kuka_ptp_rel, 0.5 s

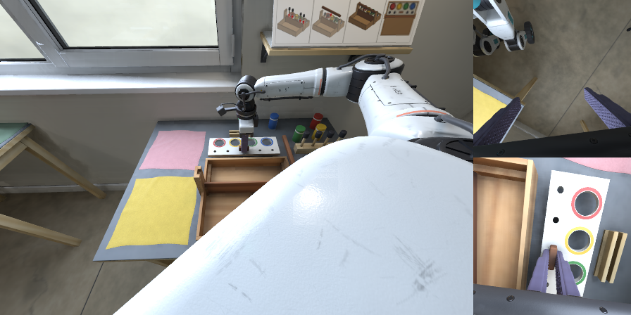R joints 82 66 -97 96 -95 77 -19, 451 -386 60, 0 0 -100, 76 -65 0, 13. L joints -9 110 21 121 112 -89 36, 341 371 262, 0 0 -100, 0 100 0, 128. Torso joints 347. Base. Head -42 50. Camera 127 -52 551, 48 -43 -77, -67 -74 0

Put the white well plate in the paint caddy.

R: PTP_REL {A1 3.37, A2 2.82, A3 2.52, A4 6.97, A5 1.34, A6 5.66, A7 3.72}
R: GRIP(0.8)
L: PTP_REL {A1 -0.05, A2 0.04, A3 0.02, A4 -0.03, A5 0.02, A6 0.03, A7 -0.02}
